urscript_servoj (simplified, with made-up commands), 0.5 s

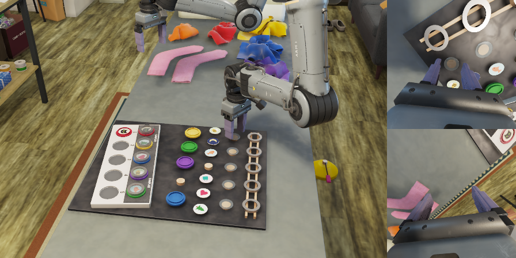R joints 15 4 -16 99 19 -114 32, 490 -188 238, 0 0 -100, 57 82 0, 94. L joints -14 21 -56 107 6 -82 16, 164 45 43, 0 0 -100, 60 80 0, 50. Torso joints 712. Base. Camera 120 1257 859, 13 -82 -56, -99 -15 -1
right: servoj([0.2620, 0.0683, -0.2719, 1.7297, 0.3346, -1.9876, 0.5506])
right: rq_move(0)
left: servoj([-0.2494, 0.3649, -0.9841, 1.8648, 0.1028, -1.4296, 0.2779])
left: rq_move(120)
set_torso([0.712])
set_base([0.000, 0.000, 0.0000])

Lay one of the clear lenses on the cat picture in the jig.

left: servoj([-0.2486, 0.3523, -0.9766, 1.8210, 0.0977, -1.3965, 0.2734])
left: rq_move(158)
